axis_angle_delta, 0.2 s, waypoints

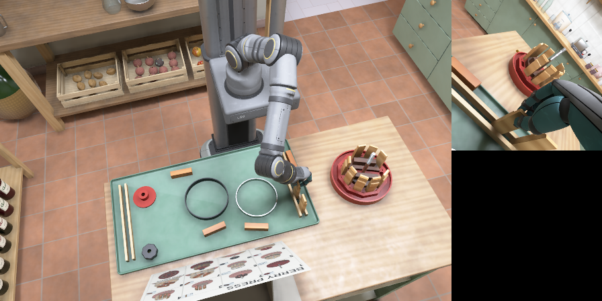R 501 56 102, 0 1 -100, 0 100 1, 3, tips 13 33 105, 18 49 105, 4 49 105. Base. Camera 942 -228 1128, -51 8 -85, 24 97 -5

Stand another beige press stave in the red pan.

position: 0.0 0.1 1.2; gripper: 0.0; thumb: -0.1 1.1 -0.4; index: 0.0 -0.6 -0.2; middle: 0.0 -0.4 -0.2
base: 0.0 0.0 0.0
